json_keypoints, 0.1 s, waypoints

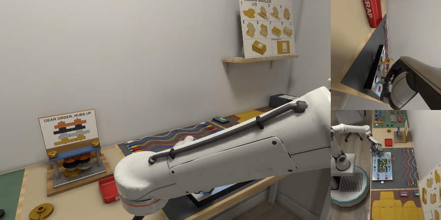R 456 -13 53, -14 -81 -57, 96 -25 12, 0, tips 24 55 154, 27 78 156, 9 62 104, -14 58 92, -30 56 84. Base. Camera 90 313 419, 84 -44 -31, -48 -88 -3
{"arm": {"points": [472.5, 83.9, 121.3, 446.2, -10.6, 51.5, 465.4, -15.7, 53.9], "thumb": [24.4, 54.9, 154.1], "index": [26.6, 78.2, 156.5], "middle": [8.9, 61.5, 103.8], "ring": [-14.3, 57.5, 92.4], "little": [-30.3, 55.6, 83.5]}, "base": [0.0, 0.0, 0.000]}

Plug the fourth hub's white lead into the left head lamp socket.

{"arm": {"points": [472.5, 83.8, 121.1, 446.2, -10.7, 51.3, 465.4, -15.7, 53.8], "thumb": [25.8, 64.3, 149.7], "index": [28.0, 68.6, 151.5], "middle": [8.9, 60.8, 99.0], "ring": [-14.3, 57.4, 88.5], "little": [-29.3, 56.5, 79.7]}, "base": [0.5, 0.2, 0.001]}
